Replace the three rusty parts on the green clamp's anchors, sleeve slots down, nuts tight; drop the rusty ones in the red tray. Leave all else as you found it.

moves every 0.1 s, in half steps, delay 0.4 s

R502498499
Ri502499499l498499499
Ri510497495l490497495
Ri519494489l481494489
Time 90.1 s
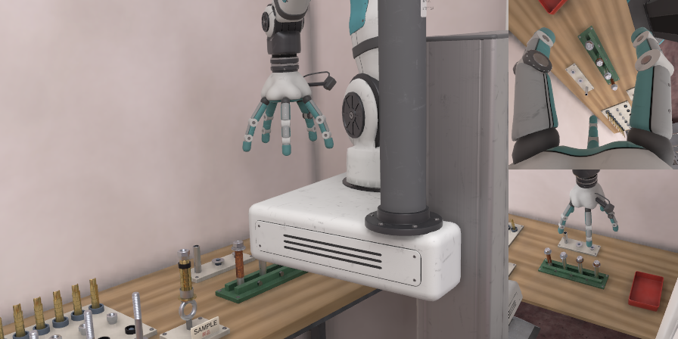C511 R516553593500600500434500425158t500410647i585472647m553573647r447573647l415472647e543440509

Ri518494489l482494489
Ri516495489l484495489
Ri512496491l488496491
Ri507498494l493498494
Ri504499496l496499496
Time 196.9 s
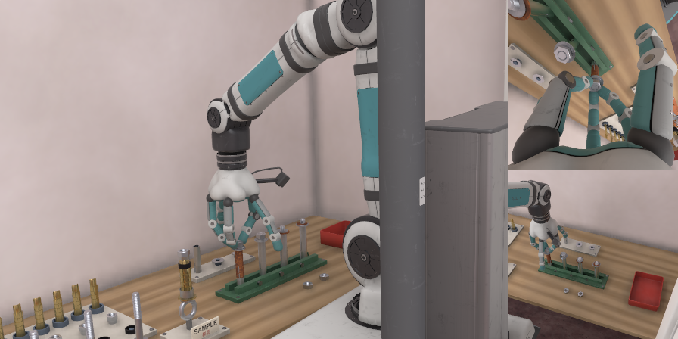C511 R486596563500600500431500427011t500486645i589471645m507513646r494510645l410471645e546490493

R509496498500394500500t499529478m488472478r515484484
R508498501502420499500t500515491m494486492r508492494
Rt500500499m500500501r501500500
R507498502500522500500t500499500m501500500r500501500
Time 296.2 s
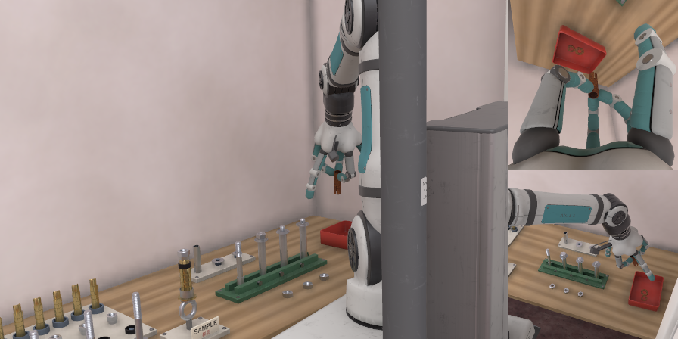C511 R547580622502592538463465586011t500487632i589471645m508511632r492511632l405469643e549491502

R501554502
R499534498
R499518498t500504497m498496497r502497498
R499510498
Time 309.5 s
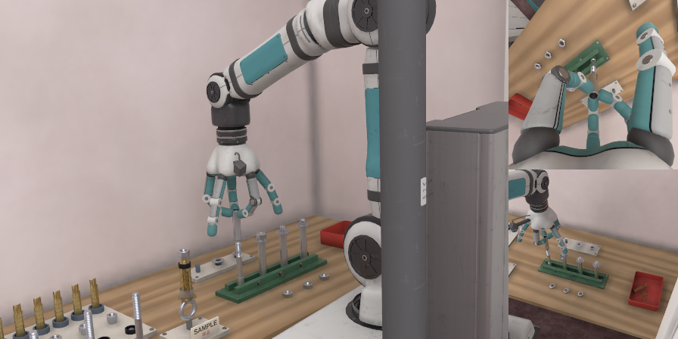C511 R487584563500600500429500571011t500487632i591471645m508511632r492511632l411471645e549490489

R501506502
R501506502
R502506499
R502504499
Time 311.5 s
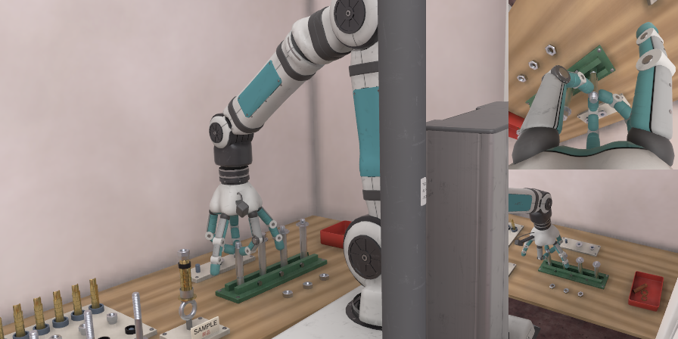C511 R487603563500600500429500571011t500487632i591471645m508511632r492511632l411471645e544490496

Rm501501499
Rt500496499i502499499m502502499r498502499l497499499
R502500499t500492500i509497495m504505500r496505500l490497495
Rt500493500i512496492l487496492
Ri511496492l487496492
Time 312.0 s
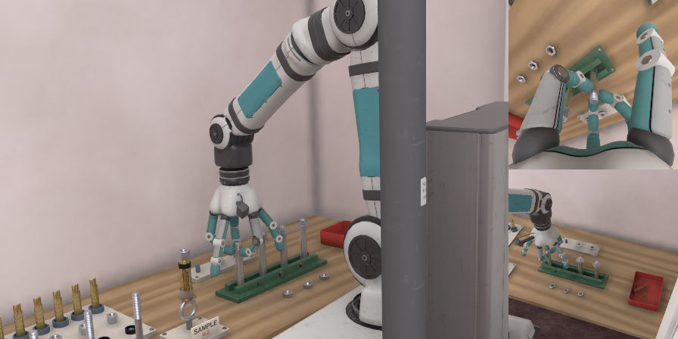C511 R487604563500600500429500571014t500486633i591471645m509513633r491513632l411471645e544490496

Ri510497493l488496492
Ri510496492l492497494
Ri508497493l492497494
Rl494498495
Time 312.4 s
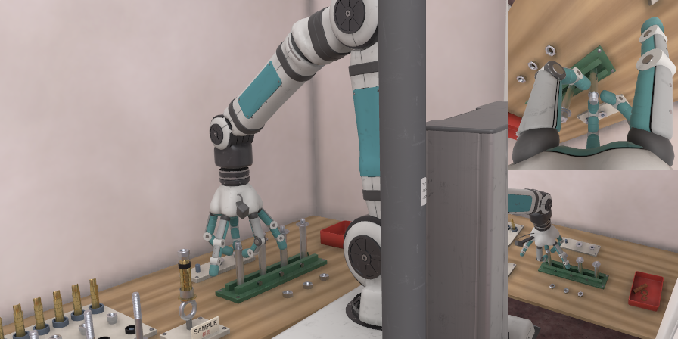C511 R487604563500600500429500571025t500479633i598468641m512517632r488516632l404469641e544490496

Ri503499497
hold
Ri503499497
R501496502t500498500i504499496m501502500r499502500
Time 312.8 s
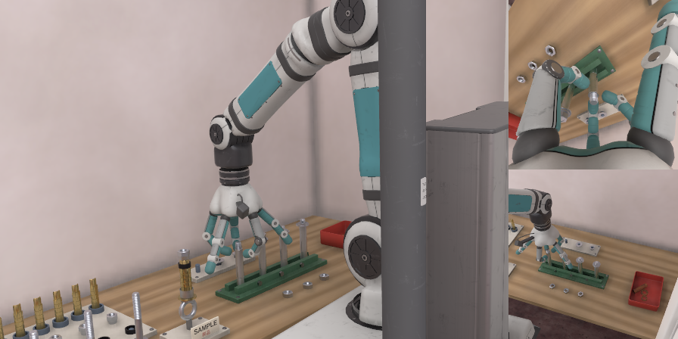C511 R487604563500600500429500571028t500478633i610464632m513518633r487518632l391465633e544490496

R501486502t500495500m503504500r497504500l498499498
R503474500t500496500
R503458500
R509448506
R527452523
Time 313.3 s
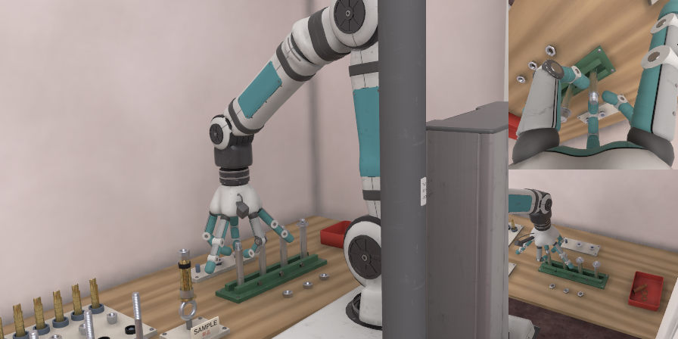C511 R487604563500600500429500571029t500477633i610464632m513518633r487518632l389464631e544490496

R546464543
R563480563
R572492571
R570500568
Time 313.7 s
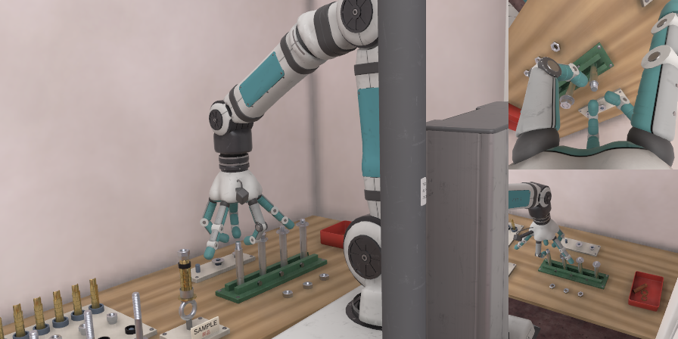C511 R488596563500600500429500571037t500473633i611464631m516522633r484522633l387463629e547490493

R561504559
R546510546
R531514529
R515514514
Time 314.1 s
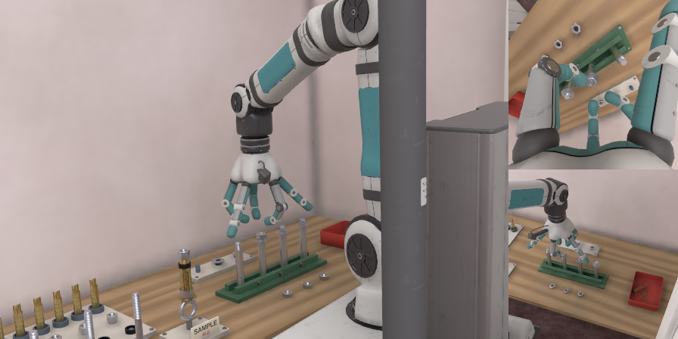C511 R498591573500600499429500571038t500473633i611464631m516522633r484522633l387463629e547490494

R505512504
R502510499
R502506499
hold
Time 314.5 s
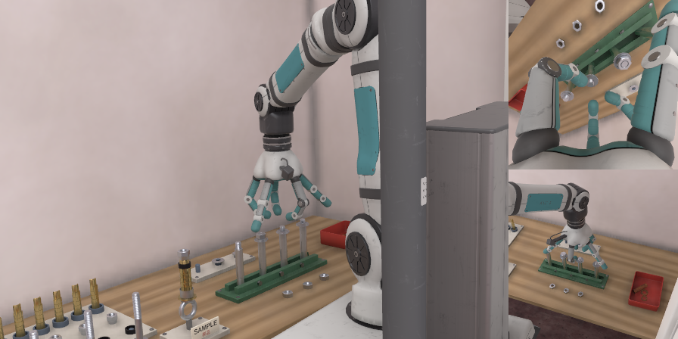C511 R510593586500600499429500571038t500473633i611464631m516522633r484522633l387463629e545490499

hold
hold
R500510500t500501500i502499498m499499500l501500500
R500522500t500503499i501500499m498498499r501498499l502501502
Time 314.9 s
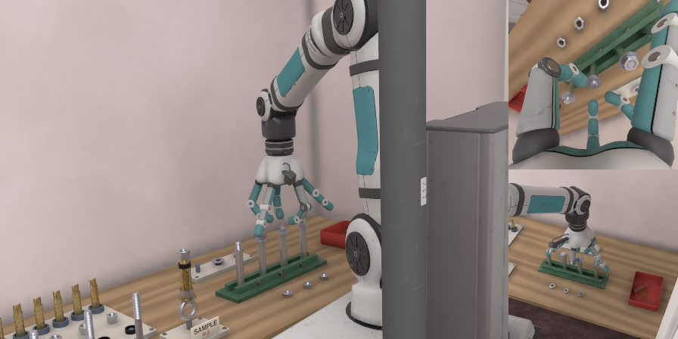C511 R511595586500600500429500571038t500473633i611464631m516522633r484522633l387463629e545491500

R500524500t500502500i502499498m499499500r501499500l500501500
R502518499t500501499m499499499
R502512499t500503499i500500499m499498499r502498499l503501503
R502506499t500500501i502499498m500499500r500499500l499499499
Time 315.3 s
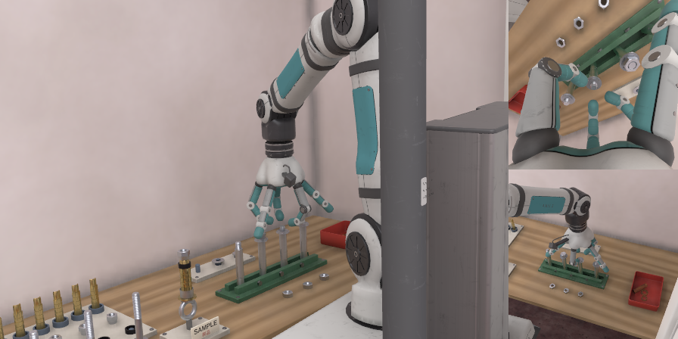C511 R511597586500600500429500571037t500474633i611464631m516522633r484522633l388463630e545491501

R502502499t500499501i503499497
Ri504499496
Rt500503500i502500498m498498500r502498500
Rt500507500m496495500r504495500l499500499
